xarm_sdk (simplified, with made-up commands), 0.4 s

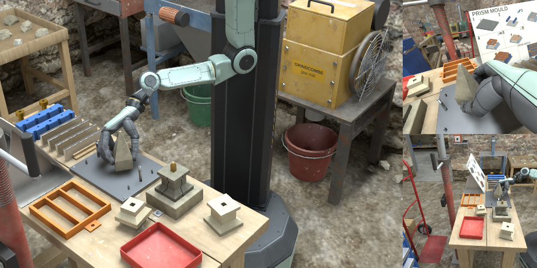R 510 -216 62, 56 41 -72, 59 -81 0, 47, tips 19 23 148, 30 90 150, 8 90 150, -14 51 68. Camera 1648 457 1023, -78 -28 -56, -34 94 0
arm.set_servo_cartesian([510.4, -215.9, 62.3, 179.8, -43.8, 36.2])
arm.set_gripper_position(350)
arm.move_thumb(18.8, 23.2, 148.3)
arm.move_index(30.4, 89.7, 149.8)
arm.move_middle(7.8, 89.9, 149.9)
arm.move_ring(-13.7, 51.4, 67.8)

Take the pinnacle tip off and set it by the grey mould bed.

arm.set_servo_cartesian([510.5, -215.1, 40.9, 180.5, -44.0, 35.3])
arm.set_gripper_position(243)
arm.move_thumb(24.1, 61.8, 136.4)
arm.move_index(28.6, 68.9, 144.8)
arm.move_middle(7.1, 69.9, 142.7)
arm.move_ring(-13.7, 50.6, 68.3)
